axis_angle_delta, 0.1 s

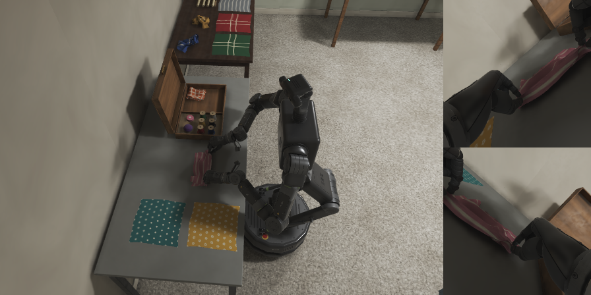R 462 -87 838, 45 8 -89, 88 16 45, 0, tips 16 39 125, 17 53 126, 6 45 63, -10 43 56, -22 42 51. L 463 119 836, 44 -9 -89, -88 18 -45, 0, tips 15 -41 123, 16 -55 124, 7 -45 63, -10 -43 56, -22 -42 51. Base. Camera 286 1060 2336, 6 -62 -78, -100 -7 -2

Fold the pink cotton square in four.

right position: -1.6 0.0 -0.7; rotation: 0.30 -0.96 0.00 1.6; thumb: 0.2 3.0 -1.5; index: 0.6 -3.1 -1.7; middle: 0.0 -0.1 0.0; ring: 0.0 0.0 0.0; little: 0.1 0.0 0.1
left position: -1.7 0.0 -0.8; rotation: -0.02 -1.00 0.00 1.5; thumb: 0.3 -2.4 -1.1; index: 0.5 2.4 -1.2; middle: 0.0 0.0 0.1; ring: 0.0 0.0 0.0; little: 0.1 0.1 0.0
base: 0.0 0.0 0.0
